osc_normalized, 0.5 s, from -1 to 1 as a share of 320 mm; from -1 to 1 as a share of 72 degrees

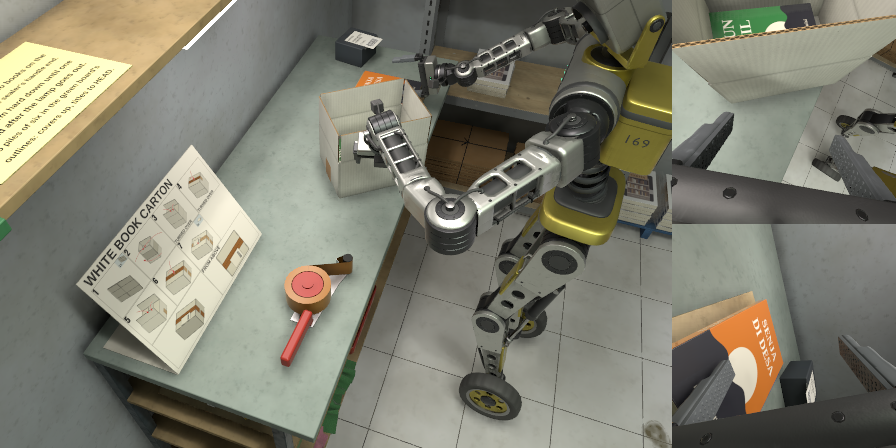R 590 -294 106, 95 12 -28, 27 4 96, 109. L 440 191 199, 18 -46 -87, -93 -37 0, 101. Base. Camera 76 1118 1082, 31 -59 -75, -89 -47 0

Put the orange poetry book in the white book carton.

[-0.135, -0.017, -0.003, 0.000, 0.000, 0.000, -1.00, 0.000, 0.000, 0.000, 0.000, 0.000, 0.000, -0.83, 0.000, 0.000, 0.000]
